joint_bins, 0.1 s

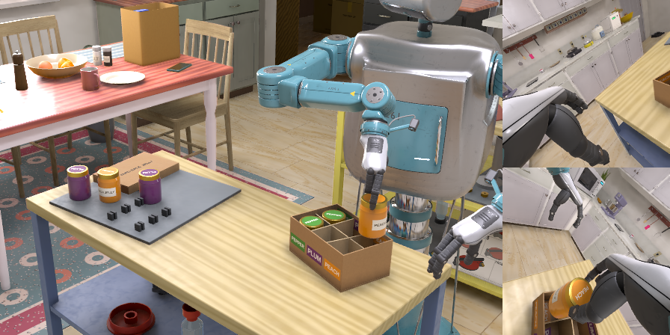R joints 93 14 -86 103 50 -85 76, 496 32 200, 0 0 -100, 97 23 0, 33, tips 15 14 124, 16 80 126, 6 45 63. L joints 86 44 -81 66 105 -48 -13, 647 244 172, -3 -27 -96, -87 48 -11, 84, tips 15 3 124, 21 -96 125, 4 -96 125. Torso joints 302. Base. Camera 1801 423 854, -81 -44 -40, -48 88 1

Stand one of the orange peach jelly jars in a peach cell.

128 128 128 128 128 128 128 49 128 128 128 128 128 128 128 128 128 128 128 128 128 128 128 128 221 128 128 128 128 128 128 128 128 128 128 128 128 128
